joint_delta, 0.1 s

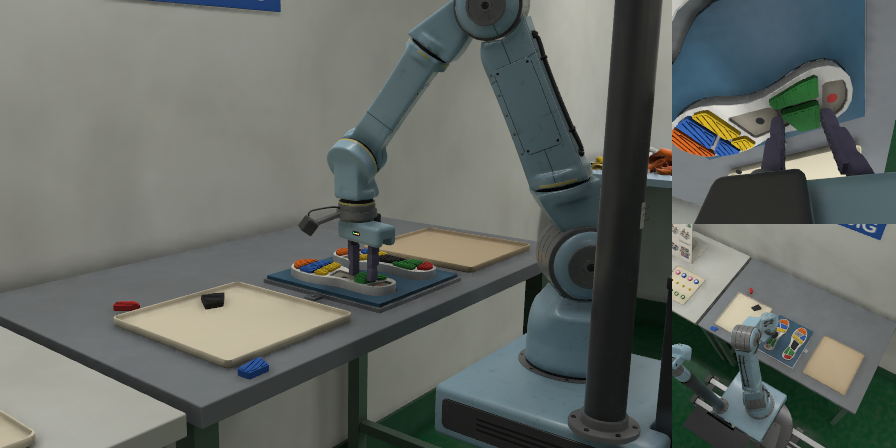R joints -37 17 -20 129 -2 42 101, 405 124 48, 0 0 -100, -98 19 0, 36. Torso joints 389. Base. Camera -365 1087 382, 63 -75 -20, -76 -65 0

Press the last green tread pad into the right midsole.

R503506502503508489499490
